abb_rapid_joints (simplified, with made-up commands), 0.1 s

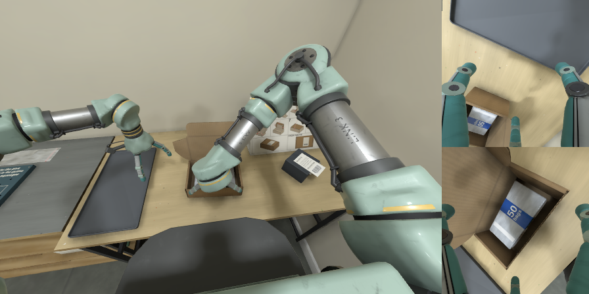R joints 108 5 -124 130 -147 89 112, 419 -28 121, 49 -6 -87, -87 7 -49, 142, tips 0 -103 132, 89 51 133, -90 51 133. L joints 97 41 -105 97 -114 94 80, 519 229 138, -1 0 -100, 59 81 -1, 142, tips 0 81 147, 69 -40 147, -70 -40 147. Torso joints 375. Base. Camera 106 -8 611, 69 -9 -72, -13 -99 0
T_ROB_R: MoveAbsJ [107.7,4.6,-124.1,130.3,-147.0,89.3,111.8], v10, fine, tool0;
T_ROB_R: g_MoveTo 142.1;
T_ROB_R: Set_thumb [0.0,-102.9,132.0];
T_ROB_R: Set_index [89.2,51.4,133.1];
T_ROB_R: Set_middle [-89.8,51.3,133.3];
T_ROB_L: MoveAbsJ [97.3,40.8,-105.4,96.8,-114.0,94.5,80.4], v10, fine, tool0;
T_ROB_L: g_MoveTo 142.1;
T_ROB_L: Set_thumb [0.0,81.2,146.5];
T_ROB_L: Set_index [69.3,-40.1,146.9];
T_ROB_L: Set_middle [-70.0,-40.2,146.8];
Set_torso [374.8];
Set_base [0.0,0.0,0.0];

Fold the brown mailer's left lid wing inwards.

T_ROB_R: MoveAbsJ [106.2,2.0,-129.1,126.8,-156.8,91.8,114.5], v200, fine, tool0;
T_ROB_R: Set_thumb [0.0,-103.7,132.2];
T_ROB_R: Set_index [89.2,51.4,133.6];
T_ROB_R: Set_middle [-89.9,51.3,133.2];
T_ROB_L: MoveAbsJ [96.6,36.1,-105.0,88.3,-112.9,94.7,77.3], v400, fine, tool0;
T_ROB_L: Set_thumb [0.0,81.4,146.9];
T_ROB_L: Set_index [69.7,-40.2,146.8];
T_ROB_L: Set_middle [-70.0,-40.0,146.9];
